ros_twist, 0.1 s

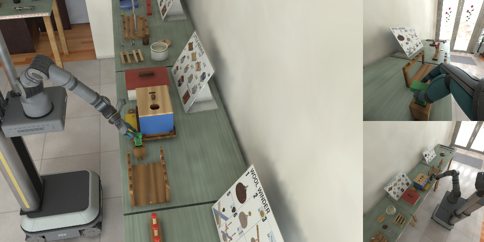R 533 -257 137, 71 -1 -71, -1 -100 0, 10, tips 13 23 104, 13 54 106, 5 37 57. Base. Camera 544 -1462 1350, 12 72 -69, 99 -17 0

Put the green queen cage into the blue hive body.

twist: {linear: {x: 0.001, y: 0.002, z: 0.230}, angular: {x: 0.00, y: 0.00, z: 0.00}}
gripper: {position: 0.000}
thumb: {thumb_x: 0.000, thumb_y: 0.000, thumb_z: 0.000}
index: {index_x: 0.000, index_y: 0.000, index_z: 0.000}
middle: {middle_x: 0.000, middle_y: 0.000, middle_z: 0.000}
cmd_vel: {linear: {x: 0.000, y: 0.000}, angular: {z: 0.00}}
